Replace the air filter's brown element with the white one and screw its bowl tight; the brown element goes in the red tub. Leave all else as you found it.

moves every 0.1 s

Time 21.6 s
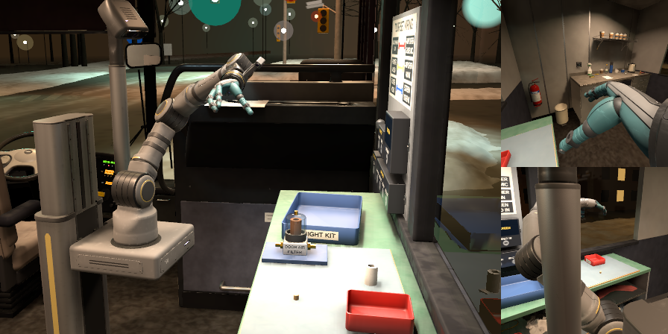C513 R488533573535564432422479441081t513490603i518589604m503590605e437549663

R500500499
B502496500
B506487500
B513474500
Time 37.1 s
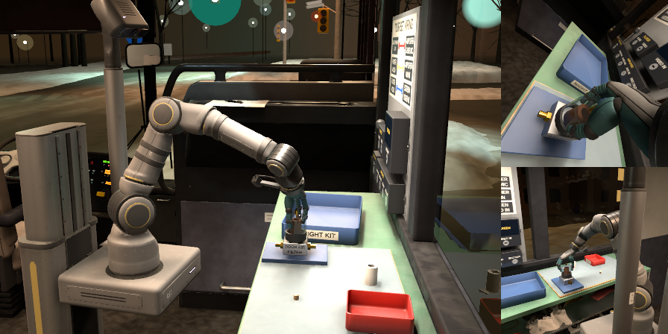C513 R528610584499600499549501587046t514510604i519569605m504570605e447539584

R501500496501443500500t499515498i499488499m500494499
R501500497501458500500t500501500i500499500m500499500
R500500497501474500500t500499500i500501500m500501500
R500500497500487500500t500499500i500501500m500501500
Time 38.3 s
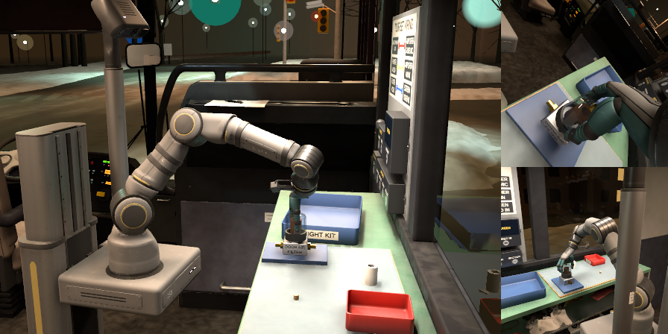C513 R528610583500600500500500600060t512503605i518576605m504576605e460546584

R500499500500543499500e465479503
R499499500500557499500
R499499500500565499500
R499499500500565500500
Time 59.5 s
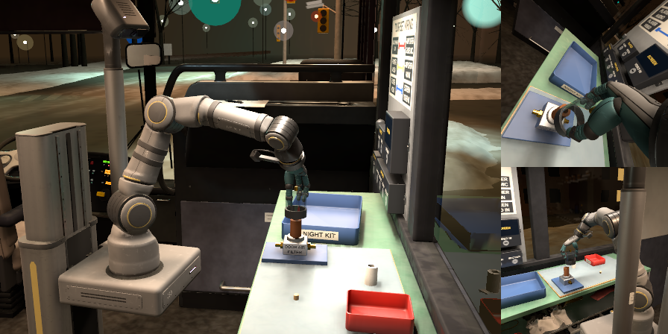C513 R527592577500600500556500583047t513507605i518567605m503567605e445538584

R497500475500538500500
R497500477500535499500
R498501479500531499500
R498502480500530500500
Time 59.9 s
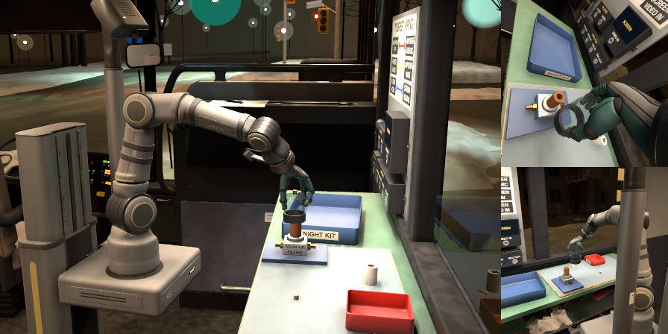C513 R526592570500600500582500557047t513507605i518567605m503567605e433534577

R498506478499534500500t500521497m501493498
R498512476500538500500
R499519477500537499500
R499526479500533499500
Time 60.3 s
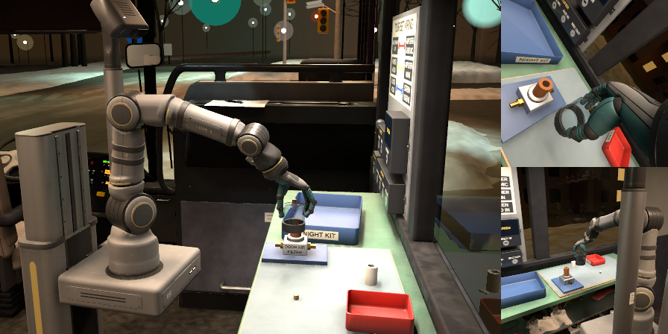C513 R525597562500600500599500515047t512507605i518567605m504567605e425534570

R499531483500527500500
R499535486500523500500
R499540489500523500500
R499544491500524500500
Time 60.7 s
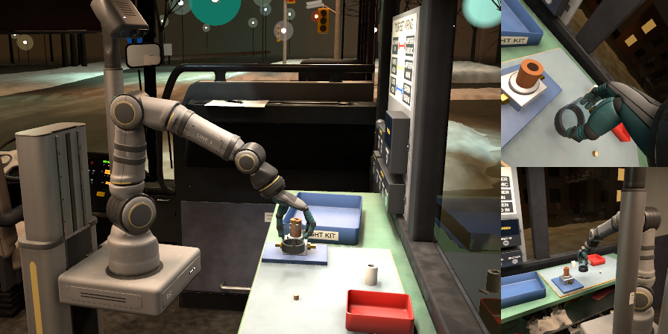C513 R525609557500600500599500486047t512507605i518567605m504567605e427534572

R500542494500523500500
R500535496500520500500
R501525498500513500500
R500517499499507500500t500515499i500490499m500495499
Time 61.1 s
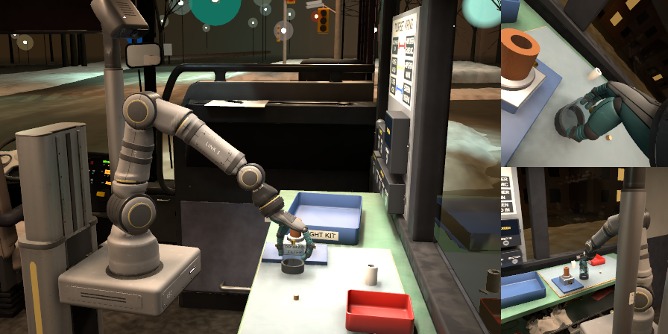C513 R525621556500600500594500465047t512507605i518567605m504567605e433534577

R500510499t500505500i500497500m500498500
R500504499500501500500t500499500i500501500m500501500
R500501499t500499500m500501500
Rt500499500i499502500m500502500
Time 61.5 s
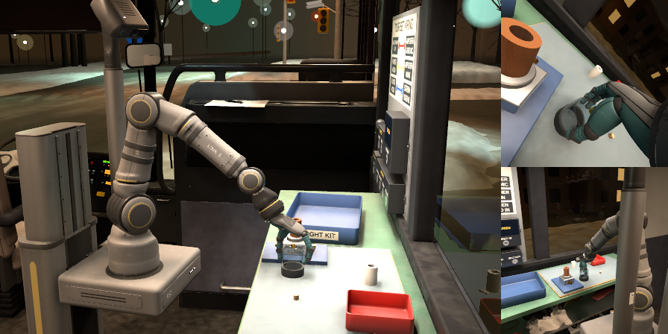C513 R525623556500600500593500464051t512505605i518569606m503569605e434534578

Rt500498500i499502500m500502500
Rt500497500i500504500m500504500
Ri500503500
Rt501500500i500504500m500503500
Ri500502500m500502500
Rt501502500
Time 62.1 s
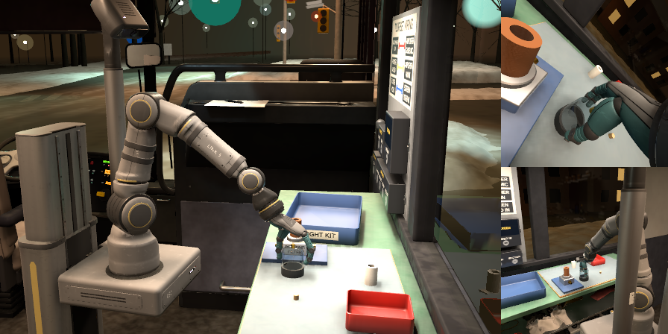C513 R525623556500600500593500464058t512503605i517573606m503573605e434534578

hold
Rt500501500
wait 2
R501485500t500496500i500505500m500505500
R500470501500501500500t500502500i500499500m500498500
R499458505503505498500t500503500i500498500m500498500
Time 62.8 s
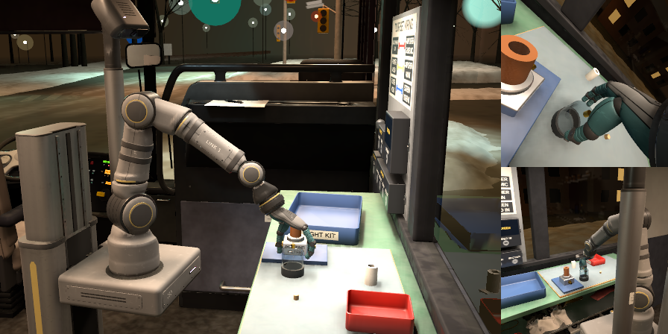C513 R525617557500600500593500463058t513504605i518575606m503575605e432534577

R498457511506511495500t500511500i500493500m500495500
R496465522511520490500t500502500i500499500m500498500
R495474531515529485500t500504500i500499500m500498500
R494481537518534482500t500497500m500499500
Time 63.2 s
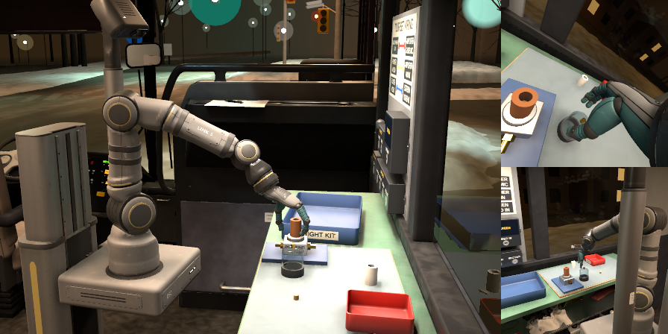C513 R524606563510599510584496446050t513509605i517572606m503572605e422534570

R494485540520536481500m500500499
R494488538519535482500m500501500
R494490535517531484500m500501500
R496493526513524487500e499500501
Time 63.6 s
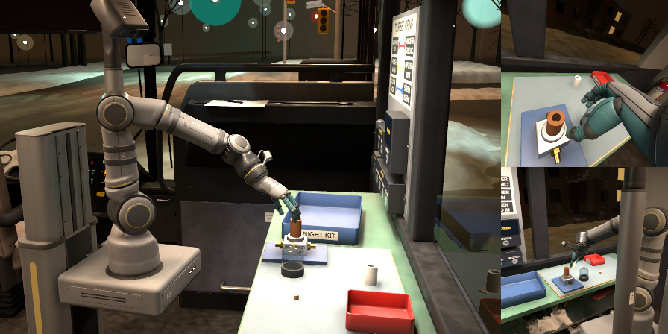C513 R522601578540589521552497415052t513507605i517572606m503572605e417534570

R497495518509516491500
R499498509506509495500
hold
hold
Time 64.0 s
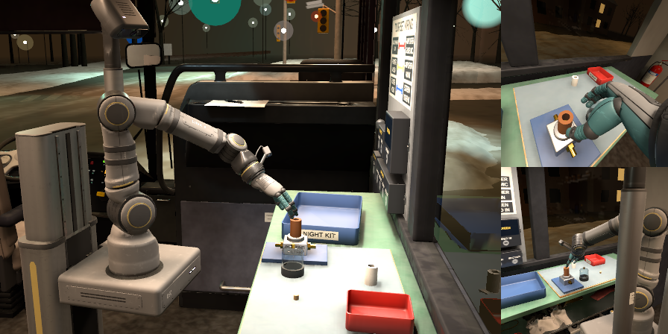C513 R522600581548585522542500409052t513507605i517572606m503572605e417534570

hold
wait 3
R504507501t500504500i500496500m500495500
R508514503500500501500
R512520504t500504500
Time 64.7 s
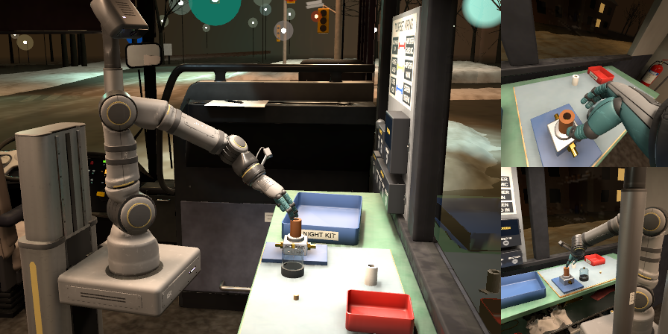C513 R522601581548585522542500409048t513509605i517570606m503570605e419533571

R513522505m500499500
R511521504t500507499i500496499m500498499
R510517503t500504500i500495500m500495500
R506511502t500508500i500491500m500490500
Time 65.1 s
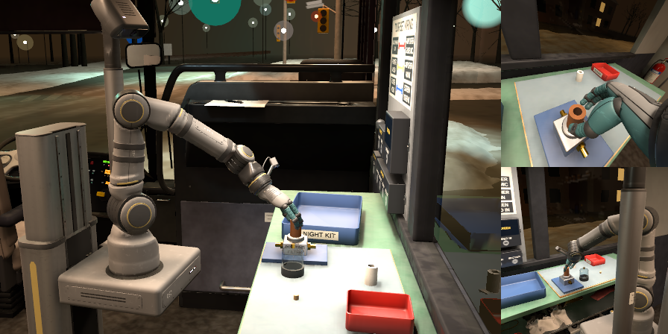C513 R527609584547586522542500409038t513515604i517565605m503565605e425533576

Rt500510500i500489500m500489500
Rt500503500i500498500m500500499
Rt500508498i500495498m500500499
Rt501513497i500493498m500498499
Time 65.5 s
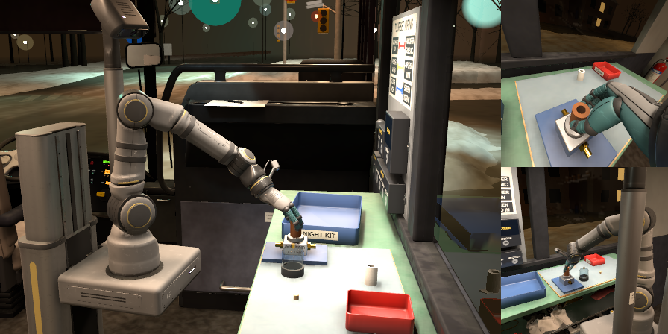C513 R527610584547586522542500409027t513520605i518559605m503560604e427533577

Ri500492498
Rt501512497i500491498m500497500
Rt501513497m500496500
R501492499
R501479499m500497499
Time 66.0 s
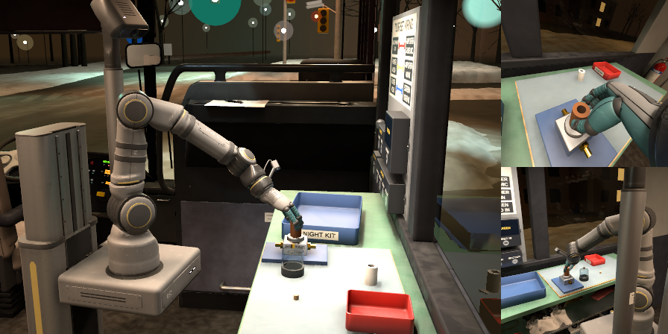C513 R527610584547586522542500409024t513521604i518558605m503558605e427533577

R502468495500501500500
R505466488500502500500
R510475474500505500500
R517490458500508500500
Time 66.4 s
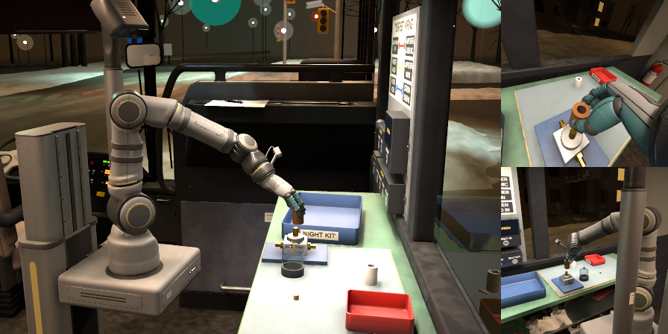C513 R529600581547586521540500409024t513521604i518558605m503558605e423533574

R522502444500511500500
R525508437500512500500
R526509435500512500500
R526509434499513500500
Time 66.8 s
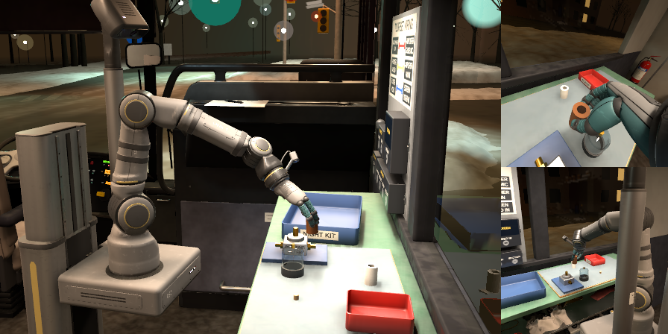C513 R537601561549586515528501404024t513521604i518558605m503558605e431534577

R526509434499513499500
R526509434499513499500
R525509434500513499500
R526509434500513500500
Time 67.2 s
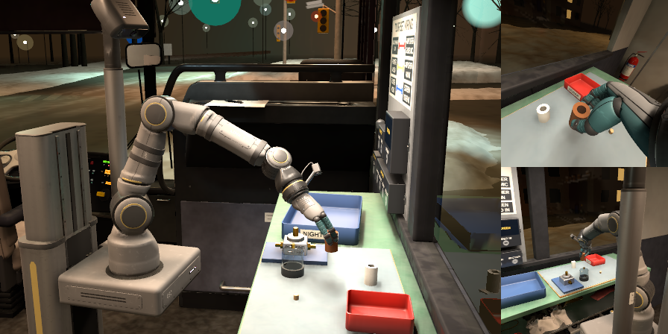C513 R545604542551586508515500401024t513521604i518558605m503558605e445537579

R526509434500513500500
R526509434500512499500
R526509434499512499500
R526509434499512499500
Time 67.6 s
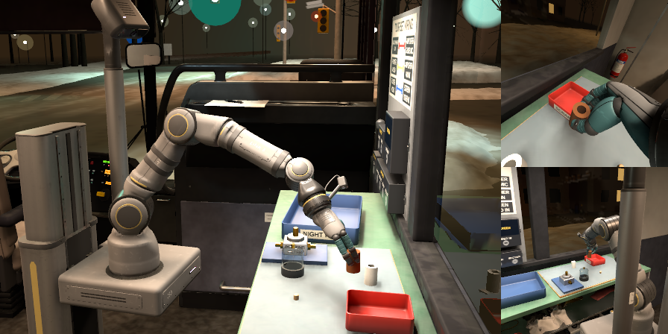C513 R554607517551586500499500400024t513521604i518558605m503558605e460546574

R523509441500512499500
R518508452500509499500
R513506466500507499500
R509503477
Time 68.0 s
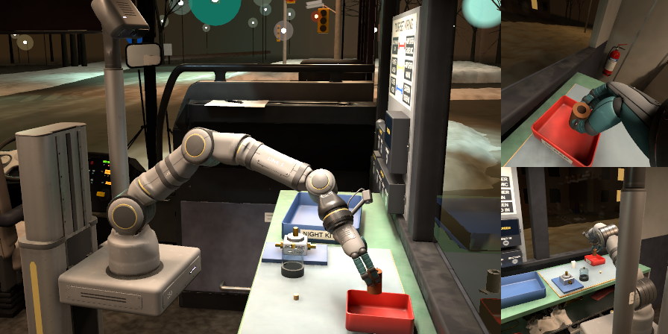C513 R561610499551586494487500401024t513521604i518558605m503558605e471557566

R506502486499503500500
hold
hold
R500499499500500499500
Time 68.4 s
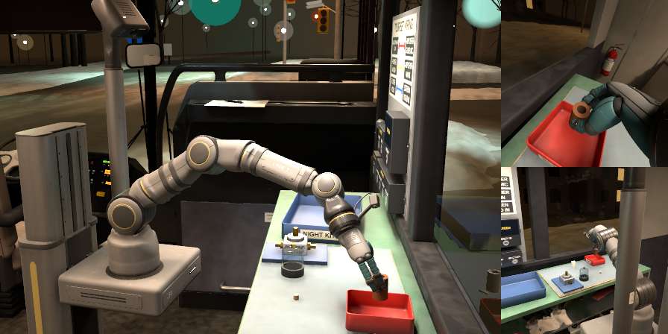C513 R563611495551586492485499401024t513521604i518558605m503558605e473560564

hold
Rt502513497i499491498m501496499
R500502500
R500513500
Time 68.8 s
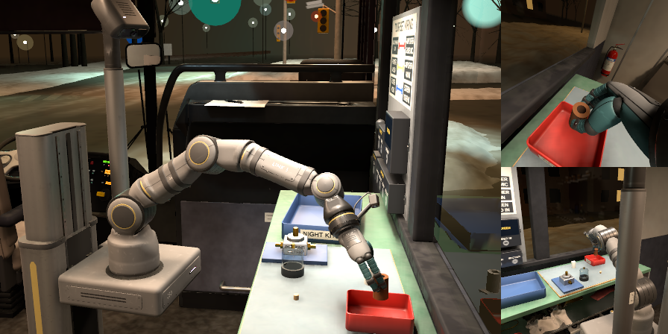C513 R563610495551585492485500401024t513521604i518558605m504557605e473560564

R500525500
R500532500
R500531500
R499524499
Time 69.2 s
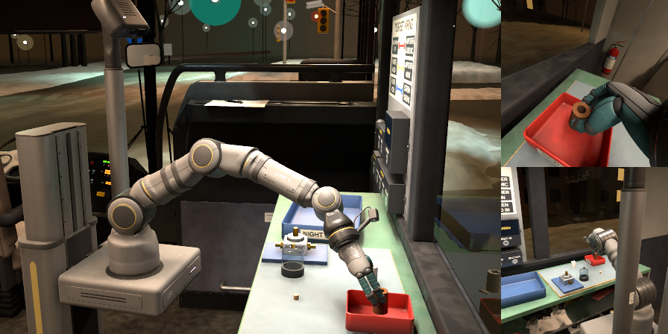C513 R563618496551585492485500401024t513521604i518558605m504557605e475562564

R499516499t501510498i500493499m500497499
R500509499t500503500i500498500m500499500
Rt500499500i500501500m500501500
R500501500t500499500i500501500
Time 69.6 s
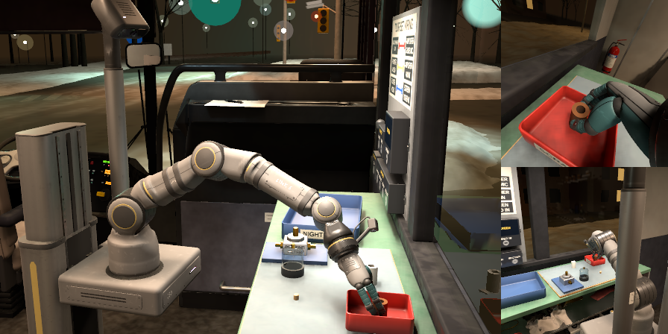C513 R563624495551585492485500401026t513520605i518559606m504558605e476564564

Rt500499500i500502500m500502500
Rt500498500i500502500m500503500
Rt500494500i500505500m500506500
Rm500504500
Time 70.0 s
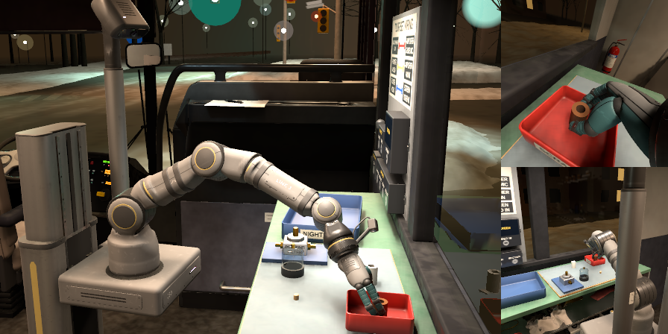C513 R563624496551585492485500401034t513516605i518563606m504563605e476564565

Rt500497500
Rm500501501
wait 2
R497483500t499496500i500504500m499506500
R495469502t499498500i500501500m499503500
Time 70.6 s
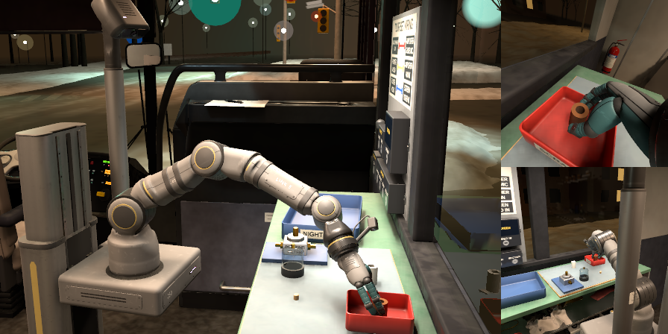C513 R563622496551585492485500401041t513513605i518566606m503567606e476563565

R495461512500498500500t500493500i500506500m500508500
R496468525500496501500m500504500
R500481543500492501500
R501494557500490501500
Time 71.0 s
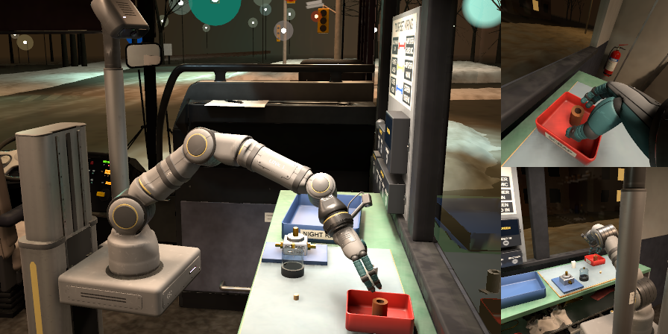C513 R562612505551586494491499400051t513507605i518571606m503571606e471556568

R503502566501488500500
R504505569501487500500
R504505568501487501500
R503505563500488501500
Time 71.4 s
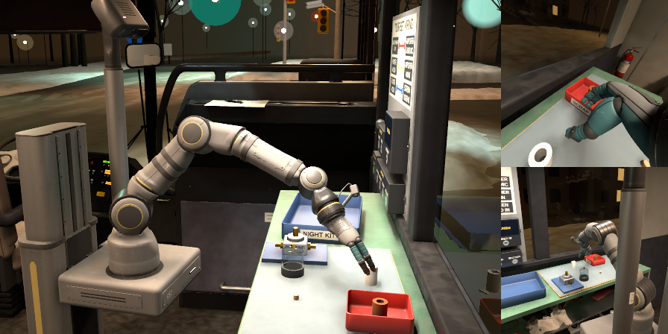C513 R563613528551586502505500400052t513507605i518571606m503571606e466550578

R503504550500491501500
R502503535501493501500
R501502519
R500501508
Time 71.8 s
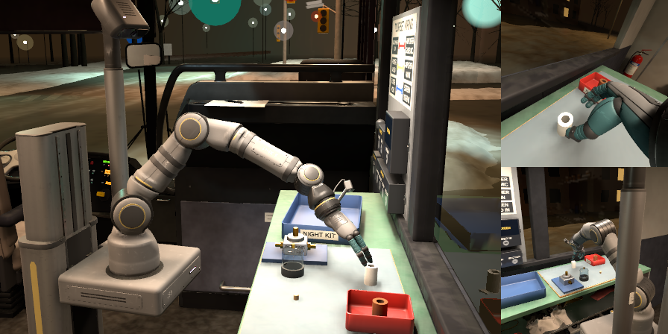C513 R563614540550586507513500401052t513507605i518571606m503571606e463548583

hold
R500500499500500500500
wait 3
R504506500t500504500i500496500m500495500
R508514501
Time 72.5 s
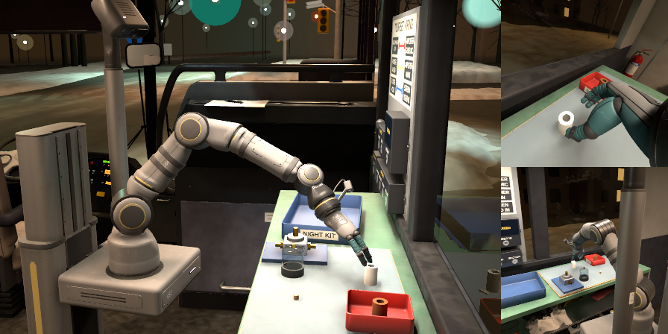C513 R564615541550586507513500401050t513507605i518571606m503570606e463549583

R511520501i500496500
R512522501t500505500i500495500m500496500
R511520500t500510500i500491500m500491500
R509518500500499499500t500511500i500487500m500488500
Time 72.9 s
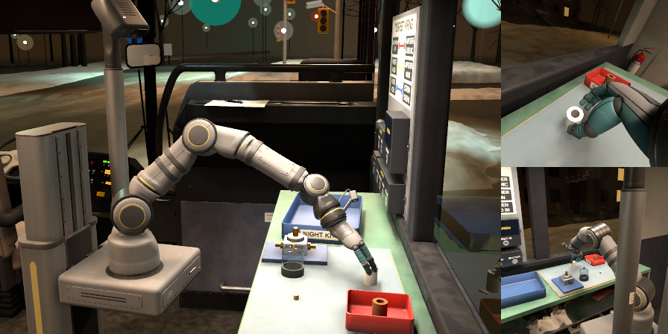C513 R567621541550586507513500401040t513512605i518565606m503565606e468553584

R506511500t500511499i500494499m500494499
Rt500505499i500494499m500495499
Rm500498499
Rt500508498i499492498m500497499
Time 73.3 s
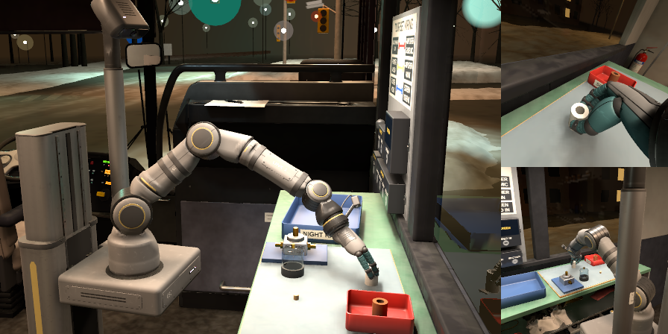C513 R569624541551586507514500401025t513519605i518557606m503556605e470555584

Rt501513496i499490497m500496498
Rt501514497
Ri500490498m500496499
hold
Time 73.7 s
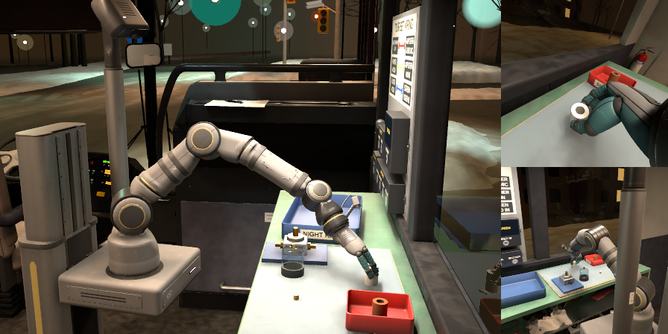C513 R569625541551586507514500401023t513520604i518557605m503555605e470555584

R499492501
R496476503
R488464512500498500500
R475462524500495501500
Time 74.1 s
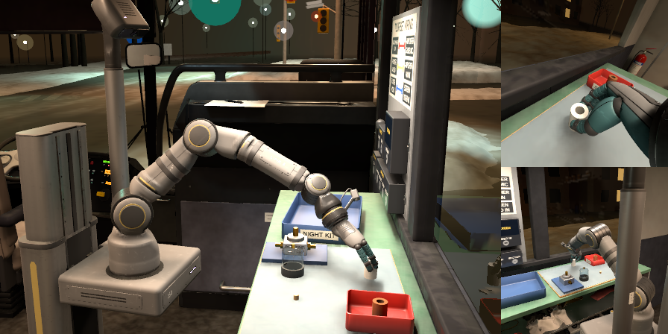C513 R568619543551586507514500401023t513520605i518556606m503555605e467552584

R465468535500492501500
R458475543500490501500
R454479546500490501500
R453481547500489501500
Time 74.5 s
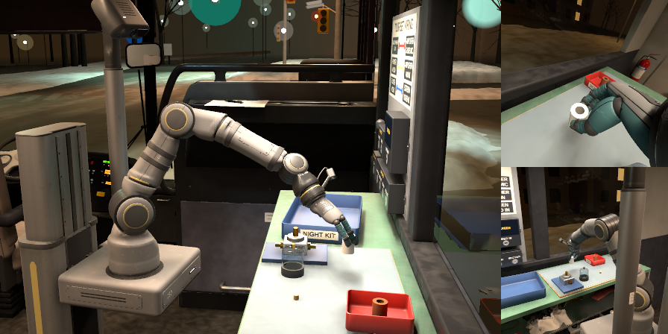C513 R555609556549586512524500403023t513520605i518556606m503555605e451541586

R452482548500489502500
R453482547500489502500
R455484546500490502500
R458487542500491501500
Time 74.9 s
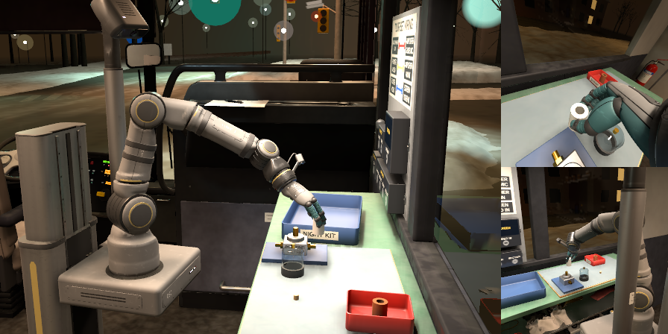C513 R541603570547587517535500406023t513520605i518556606m503555605e433534580

R465493535500493501500
R473501527
R483505518500498501500
R491505509
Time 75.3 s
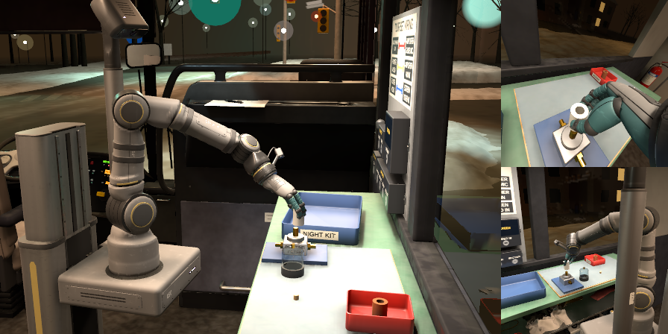C513 R528602583545587520542500409023t513520605i518556606m503555605e425533574

hold
hold
hold
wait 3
R500500499501500499500
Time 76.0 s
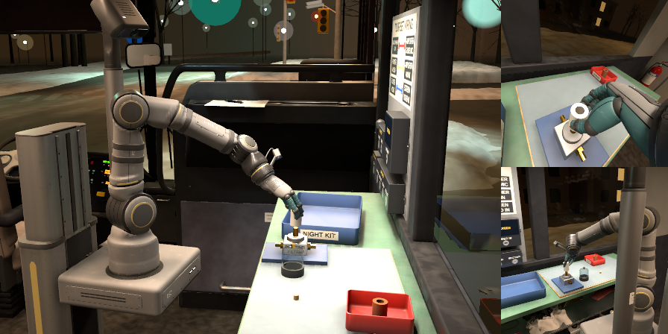C513 R527602584544587520542500409023t513520605i518556606m503555605e425533574

R500502499502500497500
R499504499503500497500
R499505499
R500506499501500499500
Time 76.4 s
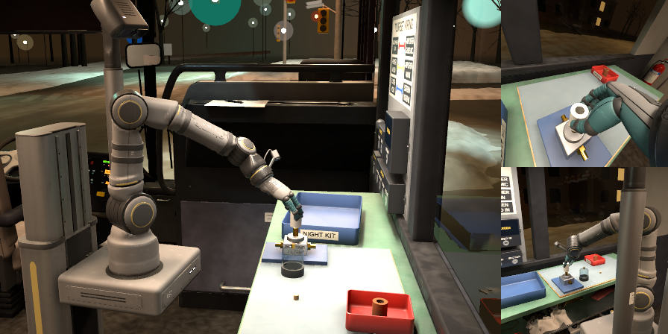C513 R527604584547585523542501409023t513520605i518556606m503555605e424533573

R500506499i499489496m501497499
R501507499
R501506499
R501507499
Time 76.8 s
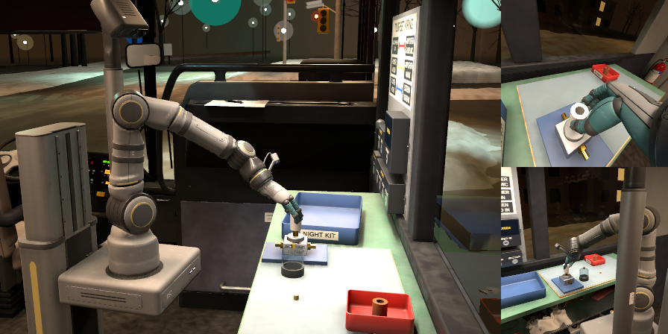C513 R527606584547585523542501409023t513520605i518556605m504555605e425533574

R500507499
R500507499
R500506500
R500506500
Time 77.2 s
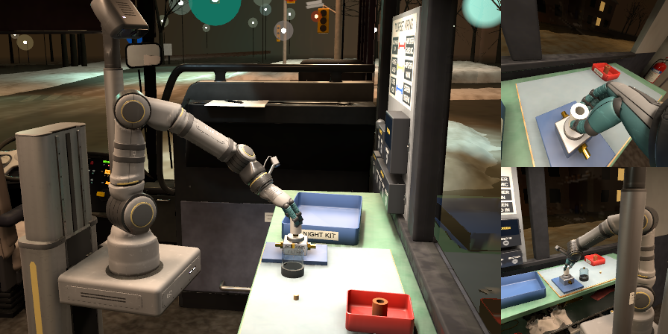C513 R527608584547585523542501409023t513520605i518556605m504555605e426533575

R500507500
R500507499
R501507499
R501505500
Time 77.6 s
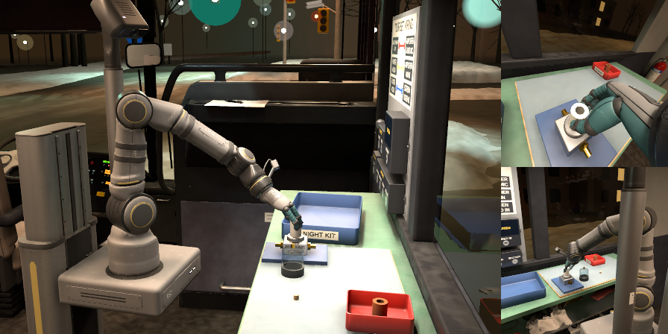C513 R527610584547585523542501409023t513520605i518556605m504555605e426533576

R500500499
hold
hold
R501500500
hold
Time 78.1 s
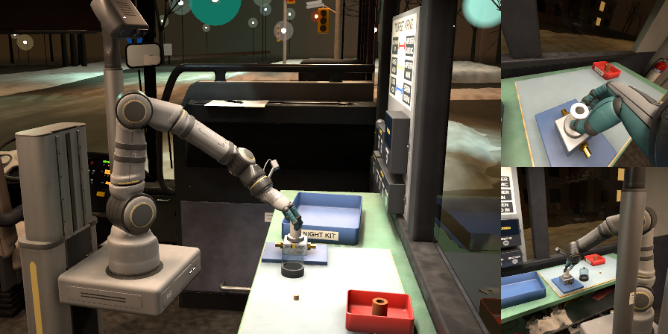C513 R527610584547585523542501409023t513520605i518556605m504555605e426533576

hold
Rt501512497i500492498m500498500
Rt500505499i500496499m500499500
Rt500499500i500501500m500500499
Rm500501500
Rt500498500i500501500m500502500
Rt500498500i500502500m500503500
Rt500495500i500504500m500505500
Ri500506500m500507500
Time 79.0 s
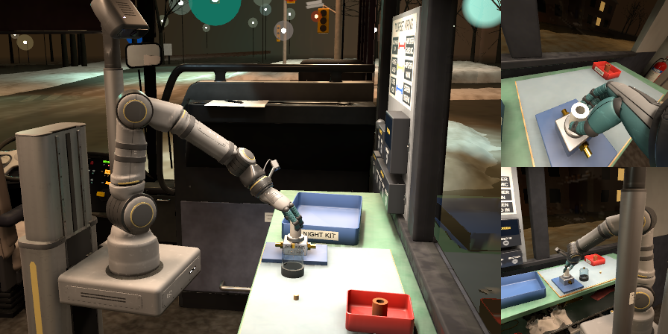C513 R527610584547585523542501409031t513516605i518560605m504559605e427533576

Rt500497500
Rt500499500
R500499499
R499488498t500495500i500506500m500506500
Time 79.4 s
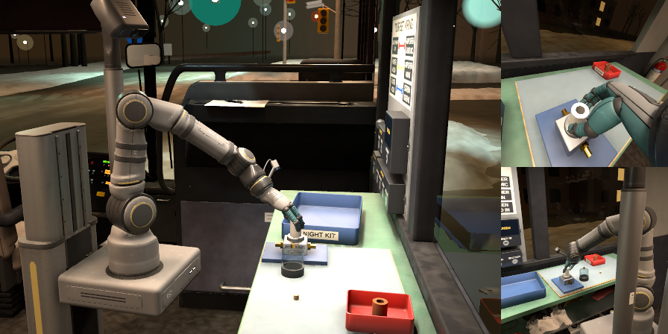C513 R527610584547585523542501409038t513513605i518564605m504565605e427533576

R497475497500499500500t500489500i500512500m500511500
R496470490497494503500t500485500i500515500m500515500
R497475482493487507500
R499488471488478511500
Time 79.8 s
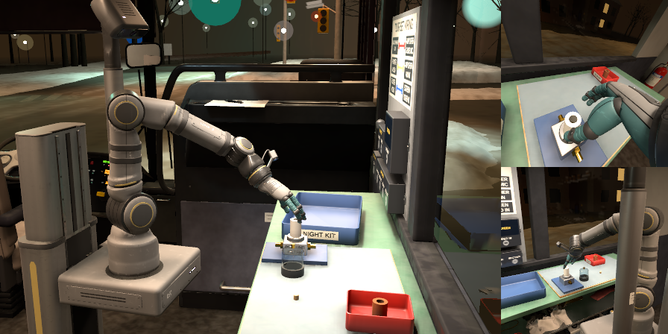C513 R526602581543587523547499412067t513500605i518579605m504579605e422533571

R501500464484471515500
R501510459482467517500
R501514457480465518500
R501514459481466516500
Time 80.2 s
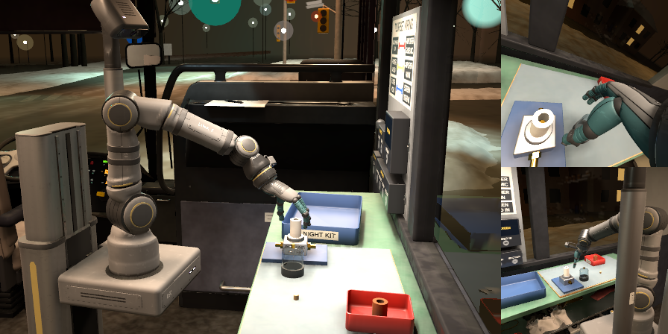C513 R526604569519597516575496435070t513497605i518581605m504581605e422534569

R501513464483469515500
R501509472487476512500
R501506481491484508500
R500503489494491505500
